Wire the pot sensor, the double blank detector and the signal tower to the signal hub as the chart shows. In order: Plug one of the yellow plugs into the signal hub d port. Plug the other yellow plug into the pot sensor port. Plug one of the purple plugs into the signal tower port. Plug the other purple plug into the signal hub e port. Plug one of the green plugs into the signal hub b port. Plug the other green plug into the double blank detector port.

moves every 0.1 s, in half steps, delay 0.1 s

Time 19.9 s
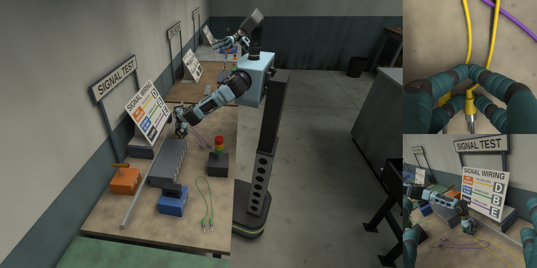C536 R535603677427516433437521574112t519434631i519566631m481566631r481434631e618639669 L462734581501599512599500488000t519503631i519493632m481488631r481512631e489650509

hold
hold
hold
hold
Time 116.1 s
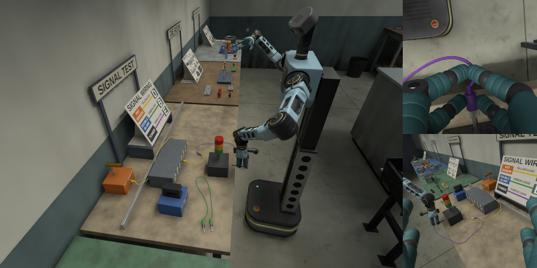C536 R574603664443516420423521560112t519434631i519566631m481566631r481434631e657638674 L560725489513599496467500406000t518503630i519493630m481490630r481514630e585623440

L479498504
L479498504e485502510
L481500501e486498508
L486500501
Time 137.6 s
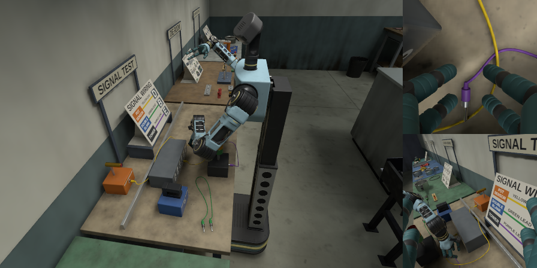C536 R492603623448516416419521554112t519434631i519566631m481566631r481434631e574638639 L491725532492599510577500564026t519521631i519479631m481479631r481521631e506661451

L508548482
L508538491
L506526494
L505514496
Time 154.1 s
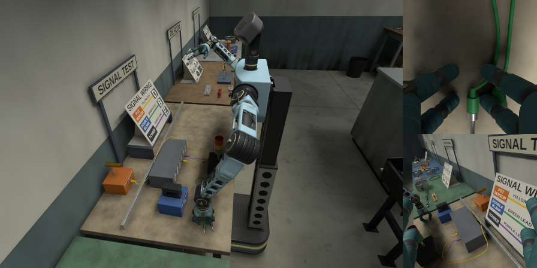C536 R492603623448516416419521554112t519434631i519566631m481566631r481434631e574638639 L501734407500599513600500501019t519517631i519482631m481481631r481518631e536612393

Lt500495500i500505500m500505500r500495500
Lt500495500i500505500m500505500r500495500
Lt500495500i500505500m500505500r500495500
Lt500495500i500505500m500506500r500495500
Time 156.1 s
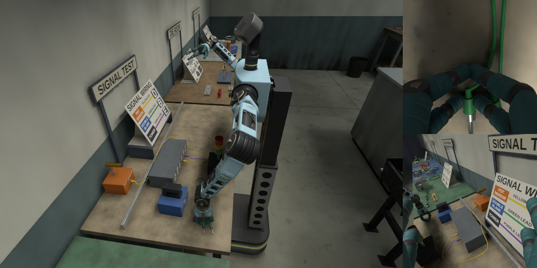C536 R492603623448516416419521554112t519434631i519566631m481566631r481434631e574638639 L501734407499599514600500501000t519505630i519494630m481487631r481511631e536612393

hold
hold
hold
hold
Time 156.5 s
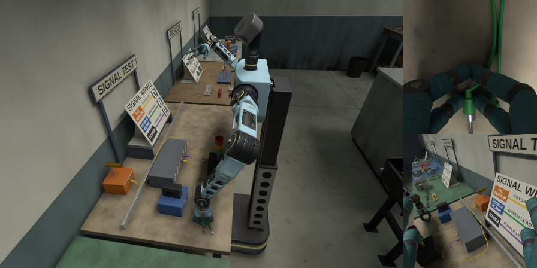C536 R492603623448516416419521554112t519434631i519566631m481566631r481434631e574638639 L501734407499599514600500501000t519505630i519494630m481487631r481511631e536612393

hold
hold
hold
hold
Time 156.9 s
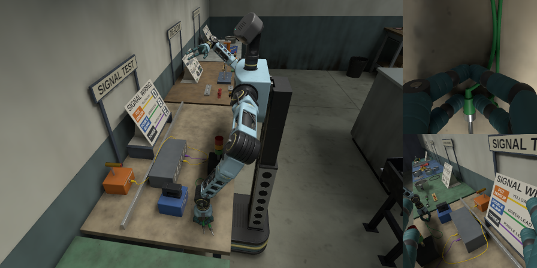C536 R492603623448516416419521554112t519434631i519566631m481566631r481434631e574638639 L501734407499599514600500501000t519505630i519494630m481487631r481511631e536612393

hold
hold
hold
hold
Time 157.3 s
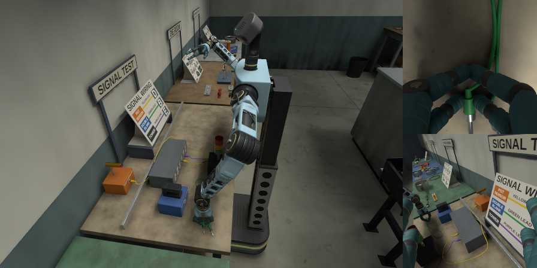C536 R492603623448516416419521554112t519434631i519566631m481566631r481434631e574638639 L501734407499599514600500501000t519505630i519494630m481487631r481511631e536612393

hold
hold
hold
hold
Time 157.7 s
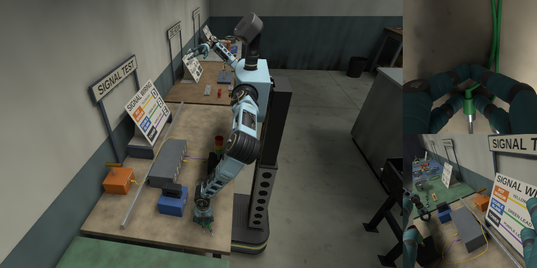C536 R492603623448516416419521554112t519434631i519566631m481566631r481434631e574638639 L501734407499599514600500501000t519505630i519494630m481487631r481511631e536612393

hold
hold
hold
hold
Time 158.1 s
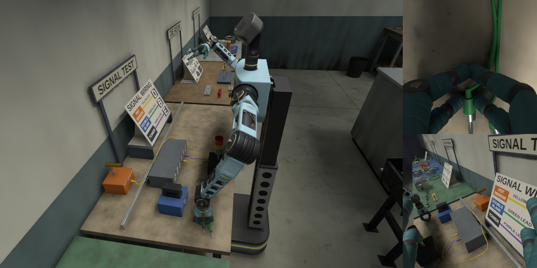C536 R492603623448516416419521554112t519434631i519566631m481566631r481434631e574638639 L501734407499599514600500501000t519505630i519494630m481487631r481511631e536612393

hold
L504494500
L503486502
L503470504500502500500
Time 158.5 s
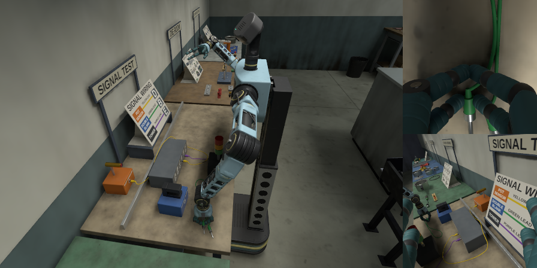C536 R492603623448516416419521554112t519434631i519566631m481566631r481434631e574638639 L501734407500599514600500501000t519505630i519494630m481487631r481511631e536612393

L501456510500508500500
L504450521497516501500
L505452535497524501500
L507462548496534500500
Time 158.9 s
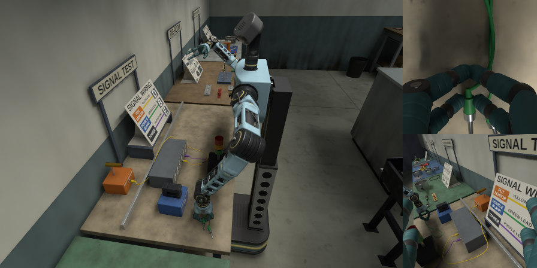C536 R492603623448516416419521554112t519434631i519566631m481566631r481434631e574638639 L501728408500599513600500498000t519505630i519494630m481487631r481511631e540608393

L506470559496542500500
L508476564496546500500
L507478566496550500500
L508480567496550500500
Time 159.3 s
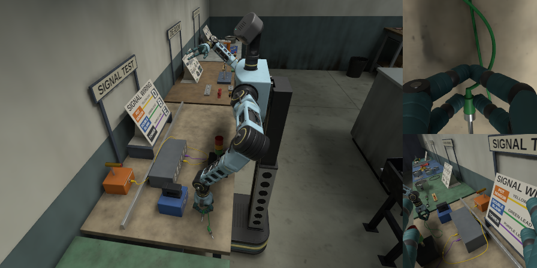C536 R492603623448516416419521554112t519434631i519566631m481566631r481434631e574638639 L502723417503599511597500477000t519505630i519494630m481487631r481511631e542606393

L507482568497550501500
L507486568498550499500
L507490568498550499500
L507494568497550501500
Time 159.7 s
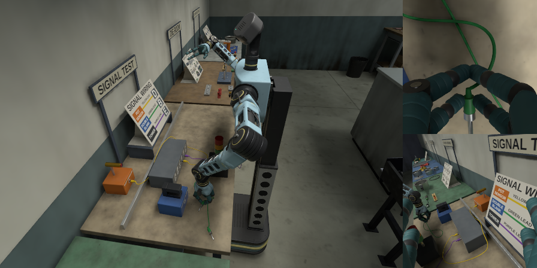C536 R492603623448516416419521554112t519434631i519566631m481566631r481434631e574638639 L503720427505600507588499452000t519505630i519494630m481487631r481511631e540607393

L507498568497550501500
L508498567497552501500
L508500567498552499500
L504500566498550499500
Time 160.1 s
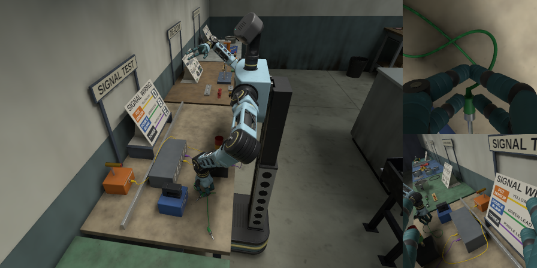C536 R492603623448516416419521554112t519434631i519566631m481566631r481434631e574638639 L504719438507600504571498430000t519505630i519494630m481487631r481511631e535611394

L499500566498550499500
L494500563500550500500
L488500562500550500500
L483500559500550500500e445530524
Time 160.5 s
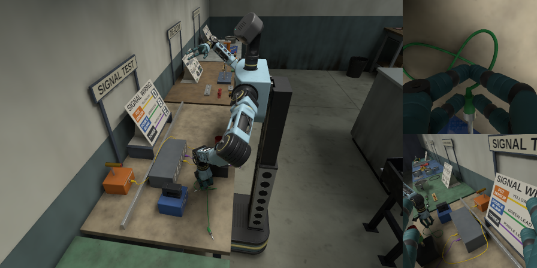C536 R492603623448516416419521554112t519434631i519566631m481566631r481434631e574638639 L504719449508600501549497413000t519505630i519494630m481487631r481511631e528617396

L478500559500550500500
L475500557503552499500
L472500558503552499500
L472500558503552499500
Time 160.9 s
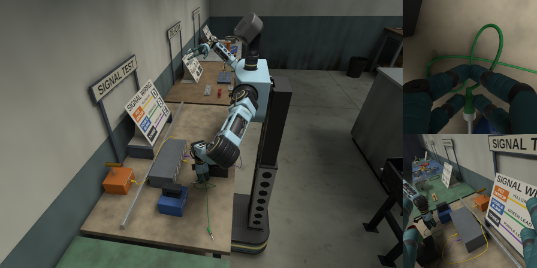C536 R492603623448516416419521554112t519434631i519566631m481566631r481434631e574638639 L501720458508600498523497403000t519505630i519494630m481488631r481511631e519622400

L469500556503550499500
L468504553503546499500
L464510548504542497500
L463516541504534497500
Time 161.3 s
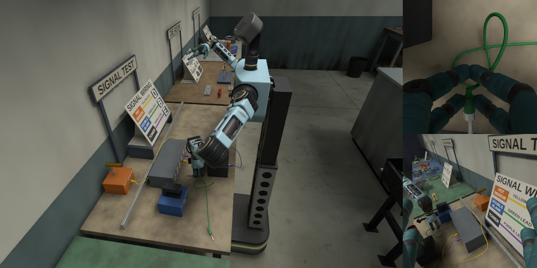C536 R492603623448516416419521554112t519434631i519566631m481566631r481434631e574638639 L496720467509600497495498400000t519505630i519494630m481488631r481511631e511626406

L463522532502524497500
L468522521502516497500
L475520511500508496500
hold
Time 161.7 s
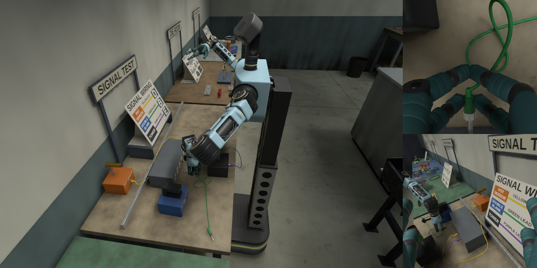C536 R492603623448516416419521554112t519434631i519566631m481566631r481434631e574638639 L490723473510599497479499402000t519505630i519494630m481488631r481511631e505629412

L493506501
hold
hold
hold
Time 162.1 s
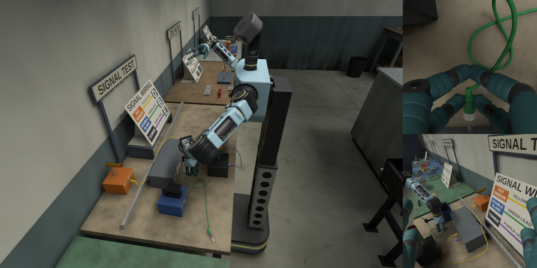C536 R492603623448516416419521554112t519434631i519566631m481566631r481434631e574638639 L487725474512599497478500403000t519505630i519494630m481488631r481511631e503630414

hold
hold
hold
L498500499
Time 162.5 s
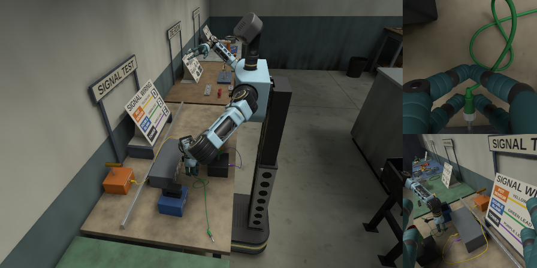C536 R492603623448516416419521554112t519434631i519566631m481566631r481434631e574638639 L487725474512599497478500403000t519505630i519494630m481488631r481511631e503630414

L491500500500498500500
L483500502
L477500503
L475500504500498500500
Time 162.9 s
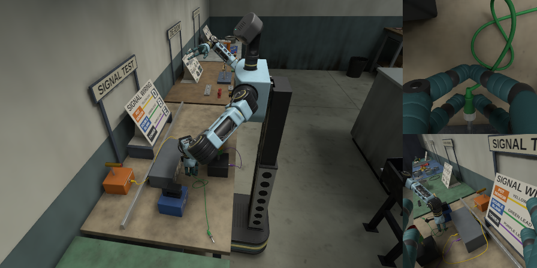C536 R492603623448516416419521554112t519434631i519566631m481566631r481434631e574638639 L486725474512599497478500402000t519505630i519494630m481488631r481511631e503631414

L475498504
L480498503
L486498501
L491500500
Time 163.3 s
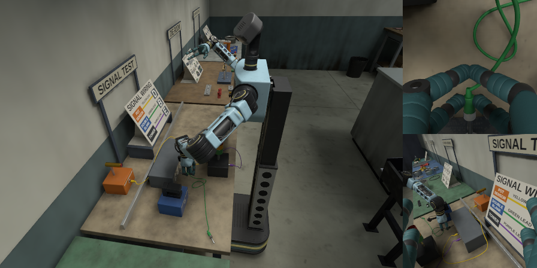C536 R492603623448516416419521554112t519434631i519566631m481566631r481434631e574638639 L482725475512599497479500402000t519505630i519494630m481488631r481511631e501631416

hold
hold
hold
hold
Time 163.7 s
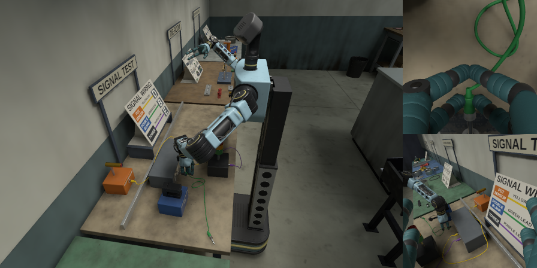C536 R492603623448516416419521554112t519434631i519566631m481566631r481434631e574638639 L481725475512599497479500402000t519505630i519494630m481488631r481511631e501631416

hold
hold
hold
L491500500501500503500t500486492i500522487m500525487r500476487
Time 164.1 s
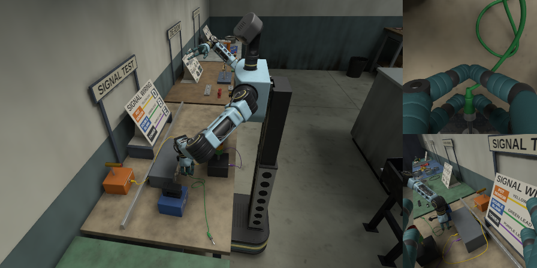C536 R492603623448516416419521554112t519434631i519566631m481566631r481434631e574638639 L481725475512599497479500402000t519505630i519494630m481488631r481511631e501631416

L481500501502500505500t500484491i500525485m500528485r500473485
L473500503501500510500i500525484m500529484r500472484
L469500506503500511500t500484491
L465500505502500513500
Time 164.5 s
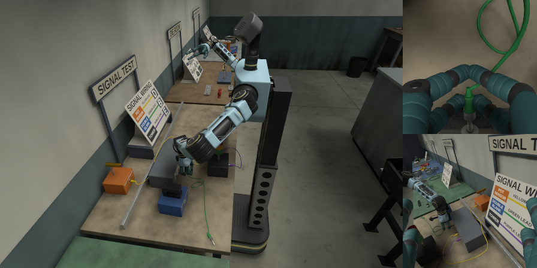C536 R492603623448516416419521554112t519434631i519566631m481566631r481434631e574638639 L479725475510599497479499402000t519504630i519494630m481488631r481510631e501631416

L465502505503500511500
L468502505
L470502504
hold
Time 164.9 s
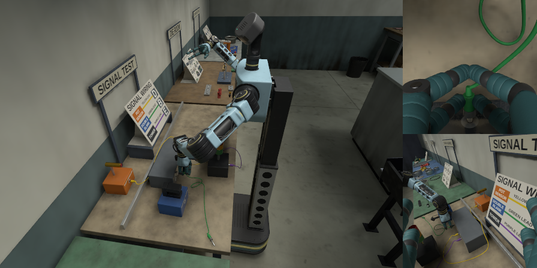C536 R493602623448516416418521554112t519434631i519566631m481566631r481434631e574638639 L476725476505600498479499402000t519504630i519494630m481488631r481510631e500631417

L481502501501500503500
L490502501
L498502499
L505502498
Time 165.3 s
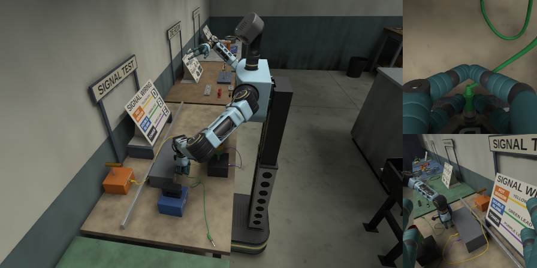C536 R493602623448516416419521554112t519434631i519566631m481566631r481434631e574638639 L474725476504600498479499402000t519504630i519494630m481488631r481510631e500631417

L508502498
hold
hold
hold
